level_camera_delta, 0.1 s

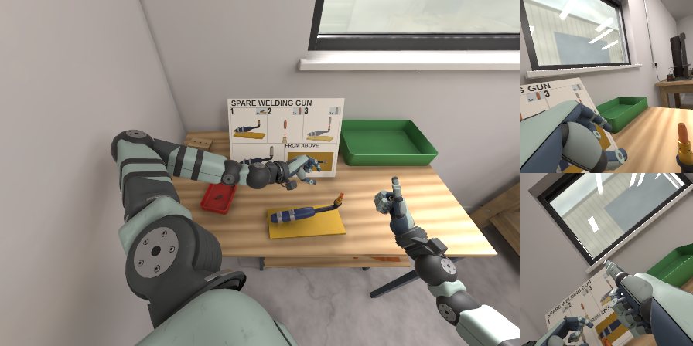R 278 425 301, -85 -9 51, 52 -13 84, 0, tips 55 80 67, 19 34 50, 5 30 48, -10 28 44. L 173 479 409, 76 65 -7, -41 39 -83, 18, tips 12 -18 104, 13 -61 105, 5 -36 62, -9 -34 55. Base. Head 52 49. Camera 1487, 0 75 66, 100 0 0

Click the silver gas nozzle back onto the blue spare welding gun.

R489499507t499500500i500504497m500505497r499503497 L500500500500500500499t500500500i500500500m500500500r500500500 B500500500 E499500
